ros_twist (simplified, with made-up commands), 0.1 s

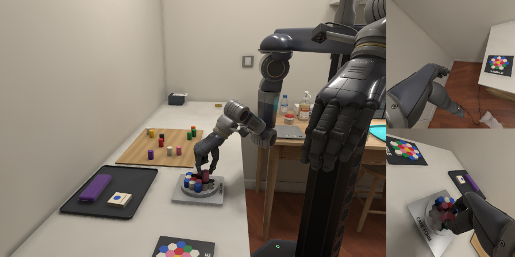R 435 -198 70, 2 -1 -100, 95 -31 2, 8, tips 15 31 124, 16 63 125, 7 45 62, -10 42 56, -22 42 51. L 559 240 353, 0 0 -100, -100 0 0, 96, tips 15 12 123, 21 -106 124, 4 -106 125, -13 -107 122, -28 -104 102. Base. Camera 957 401 522, -58 -74 -34, -79 62 -1

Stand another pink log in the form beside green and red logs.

right_twist: {linear: {x: -0.001, y: -0.006, z: -0.025}, angular: {x: 0.00, y: 0.00, z: 0.00}}
right_gripper: {position: 0.000}
right_thumb: {thumb_x: 0.000, thumb_y: 0.000, thumb_z: 0.000}
right_index: {index_x: 0.000, index_y: 0.000, index_z: 0.000}
right_middle: {middle_x: 0.000, middle_y: 0.000, middle_z: 0.000}
right_ring: {ring_x: 0.000, ring_y: 0.000, ring_z: 0.000}
right_little: {little_x: 0.000, little_y: 0.000, little_z: 0.000}
left_twist: {linear: {x: 0.000, y: 0.000, z: 0.000}, angular: {x: 0.00, y: 0.00, z: 0.00}}
left_gripper: {position: 0.096}
left_thumb: {thumb_x: 0.000, thumb_y: 0.000, thumb_z: 0.000}
left_index: {index_x: 0.000, index_y: 0.000, index_z: 0.000}
left_middle: {middle_x: 0.000, middle_y: 0.000, middle_z: 0.000}
left_ring: {ring_x: 0.000, ring_y: 0.000, ring_z: 0.000}
left_little: {little_x: 0.000, little_y: 0.000, little_z: 0.000}
cmd_vel: {linear: {x: 0.000, y: 0.000}, angular: {z: 0.00}}
